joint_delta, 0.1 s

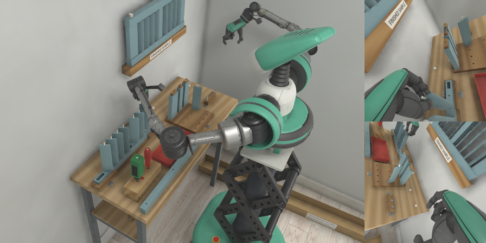R joints 81 97 -66 93 -60 77 131, 401 -479 317, 0 0 -100, 70 71 0, 41, tips 16 9 116, 15 85 118, 6 43 74, -9 40 66, -21 39 59. L joints 77 43 -68 82 94 -67 -27, 562 137 224, -4 0 -100, -49 87 2, 5, tips 15 -37 124, 22 -57 124, 4 -57 123, -10 -40 67, -22 -39 60. Torso joints 328. Base. Camera -171 1174 1291, 33 -66 -68, -86 -50 6

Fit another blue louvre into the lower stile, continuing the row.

R500500500500500500500499t500500500m500500500r500500500l500500500 L498501500500500501498495t500493498i500503499m500504498r500500500l500500500 B500500500
